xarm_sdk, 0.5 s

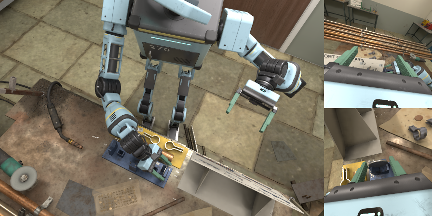R 599 85 86, 19 74 -65, 97 -25 0, 63. L 494 302 449, 89 -35 -29, -35 -93 3, 110. Base. Camera 949 58 1148, -53 -4 -85, -19 98 8
right.set_servo_cartesian([598.9, 84.8, 86.2, 180.0, -49.5, 75.5])
right.set_gripper_position(483)
left.set_servo_cartesian([493.8, 301.6, 449.5, 173.6, -73.2, -14.7])
left.set_gripper_position(850)
base.move(0.0, 0.0, 0.0)

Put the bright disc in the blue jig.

right.set_servo_cartesian([597.9, 80.4, 101.1, 180.2, -49.4, 75.3])
left.set_servo_cartesian([494.1, 301.6, 449.4, 173.6, -73.2, -14.7])
base.move(-0.3, -0.1, 0.0)
